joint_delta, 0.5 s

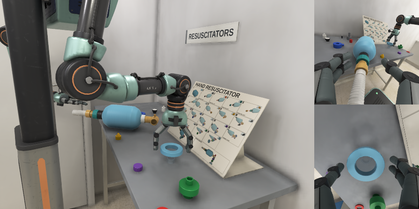R joints -23 4 112 5 -89 36, 290 -250 63, 0 2 -100, 83 -56 -1, 102, tips 0 -60 146, 12 59 147, -12 59 147. L joints -53 32 72 160 -76 -58, 125 313 124, 70 -71 -12, -69 -71 16, 66, tips 0 42 146, 12 -41 147, -12 -41 146. Torso joints 937. Base. Camera -156 -740 396, 58 77 -25, 81 -59 4

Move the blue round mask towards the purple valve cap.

R496507559506445508501t500499500i500500500m500500500 L500500500500500500501t500500500i500500500m500500500 B500500500
